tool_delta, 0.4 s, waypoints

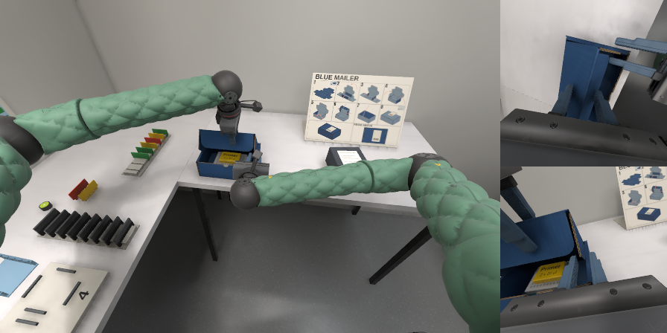R 17 479 563, 13 20 97, 99 0 -14, 22. L -57 424 608, 3 96 28, -13 28 -95, 40. Base. Head -7 42. Camera 1385, 0 68 73, 100 0 0

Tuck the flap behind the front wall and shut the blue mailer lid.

R504567456511500482512 L499510509512500500499 B500500500 E500500
